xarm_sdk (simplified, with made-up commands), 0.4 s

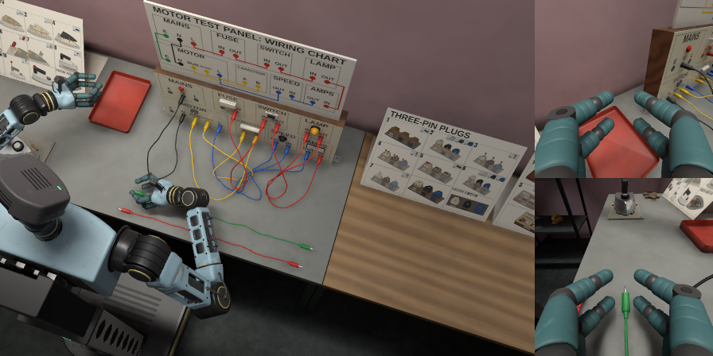R 324 -40 54, 0 91 -42, 100 0 0, 23, tips 18 -20 131, 19 19 131, -19 19 131, -19 -19 131. L 553 179 210, 78 -55 -30, -57 -82 -1, 23, tips 19 19 131, 19 -19 131, -19 -20 131, -19 20 131. Base. Camera -168 -596 1682, 38 10 -92, 32 -95 2
right.set_servo_cartesian([323.6, -40.4, 53.9, 179.9, -64.9, 89.8])
right.set_gripper_position(173)
right.move_thumb(18.5, -19.8, 131.1)
right.move_index(18.6, 19.2, 130.7)
right.move_middle(-18.6, 19.3, 130.6)
right.move_ring(-18.6, -19.0, 130.7)
left.set_servo_cartesian([552.6, 178.6, 209.8, -179.0, -72.7, -35.9])
left.set_gripper_position(171)
left.move_thumb(18.6, 19.4, 131.2)
left.move_index(18.6, -19.3, 131.1)
left.move_middle(-18.6, -19.6, 131.0)
left.move_ring(-18.6, 19.6, 131.3)
base.move(0.0, 0.0, 0.0)

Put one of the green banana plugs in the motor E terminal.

right.set_servo_cartesian([325.7, -38.8, 41.2, 179.9, -64.8, 89.8])
right.set_gripper_position(65)
right.move_thumb(18.5, -14.2, 130.1)
right.move_index(18.6, 13.3, 129.2)
right.move_middle(-18.6, 12.9, 129.2)
right.move_ring(-18.6, -13.1, 129.2)
left.set_servo_cartesian([552.4, 178.6, 209.9, -179.0, -72.8, -35.9])
left.set_gripper_position(173)
left.move_thumb(18.6, 19.4, 131.8)
left.move_index(18.6, -19.1, 131.2)
left.move_middle(-18.6, -19.5, 131.5)
left.move_ring(-18.6, 19.2, 131.4)
base.move(-0.1, 0.1, 0.0)
